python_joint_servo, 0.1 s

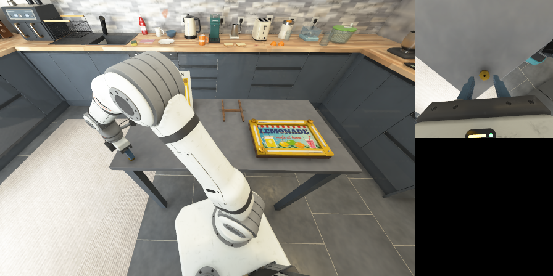R joints -43 29 99 0 52 100, 456 371 47, 0 0 -100, -84 -55 0, 43. Torso joints 448. Base. Head -18 50. Camera -3 126 595, 61 -20 -77, -31 -95 0
arm.servo_j([-0.752, 0.510, 1.725, 0.003, 0.909, 1.740])
arm.gripper.move(0.043)
torso.move(0.448)
base.move(0.000, 0.000, 0.000)
head.move(-0.311, 0.874)

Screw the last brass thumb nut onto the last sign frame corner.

arm.servo_j([-0.753, 0.528, 1.740, 0.003, 0.877, 1.741])
base.move(0.000, 0.000, 0.001)
